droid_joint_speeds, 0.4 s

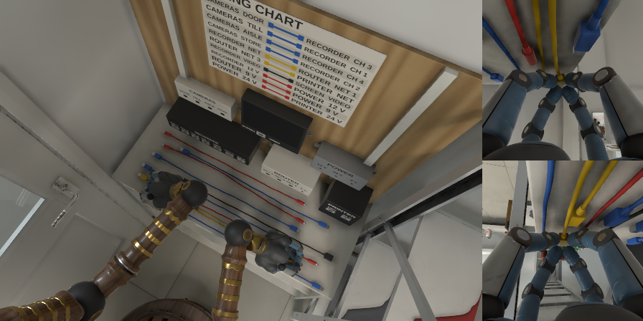R joints -18 7 -1 91 -45 -101 44, 608 -268 36, 14 -68 -72, 80 -35 49, 11, tips 0 -19 178, 20 2 178, 1 11 174, -11 -1 174. L joints -18 12 4 86 -44 -110 56, 587 293 37, -8 69 -72, -64 -59 -49, 9, tips 0 18 177, 19 -6 177, 1 -11 174, -10 1 174. Torso joints 530. Base. Camera 409 -166 1264, 33 17 -93, 48 -88 0

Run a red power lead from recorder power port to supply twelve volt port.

[0.00, 0.00, 0.00, -0.05, 0.01, 0.04, 0.04, 0.95, 0.000, 0.000, 0.000, 0.004, 0.001, 0.001, 0.000, 0.003, 0.002, -0.003, 0.000, 0.002, 0.00, 0.01, 0.00, -0.07, 0.01, 0.03, 0.04, 1.00, 0.000, 0.004, 0.002, 0.005, 0.003, 0.001, 0.000, -0.004, 0.003, -0.004, 0.001, 0.003, 0.000, 0.000, 0.000, 0.000]
